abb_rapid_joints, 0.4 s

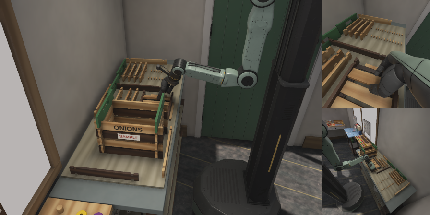R joints 3 -6 107 -21 -80 100, 530 -81 52, 43 25 -87, -3 -96 -29, 17, tips 19 30 149, 20 79 150, 8 52 80, -13 46 71. Torso joints 787. Base. Camera 346 1273 948, 10 -81 -58, -99 -12 -1
MoveAbsJ [3.0,-6.0,106.7,-21.4,-79.6,100.5], vmax, fine, tool0;
g_MoveTo 16.8;
Set_thumb [18.9,29.7,148.9];
Set_index [20.3,79.0,150.1];
Set_middle [8.4,52.3,79.6];
Set_ring [-13.2,45.7,71.2];
Set_torso [786.5];
Set_base [0.0,0.0,0.0];

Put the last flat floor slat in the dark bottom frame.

MoveAbsJ [1.8,-6.1,105.4,-23.8,-78.6,101.9], vmax, fine, tool0;
g_MoveTo 1.9;
Set_thumb [21.0,46.9,145.0];
Set_index [22.4,63.8,145.9];
Set_middle [8.3,52.3,79.7];
Set_ring [-13.2,45.4,71.7];
